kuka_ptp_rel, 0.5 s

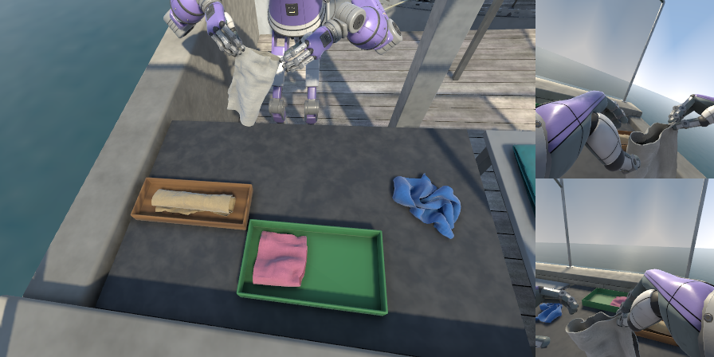R joints 94 45 -36 116 59 -71 63, 570 -93 1154, 26 58 -77, 95 -1 31, 0, tips 14 40 125, 20 50 125, 5 52 126, -13 47 122. L joints 71 37 -25 117 62 -50 60, 558 41 1115, 13 -88 -45, -96 1 -29, 57, tips 15 -11 124, 21 -83 126, 4 -83 125, -12 -84 121. Torso joints 397. Base. Camera 1306 151 1647, -51 -17 -85, -15 98 -11

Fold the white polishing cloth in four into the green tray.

L: PTP_REL {A1 -0.89, A2 -3.95, A3 -2.81, A4 -0.69, A5 -5.79, A6 0.87, A7 1.32}
L: GRIP(55.1)
L: SET_index({index_x 0.0, index_y 1.1, index_z 0.0})
L: SET_ring({ring_x 0.0, ring_y 1.2, ring_z 0.0})
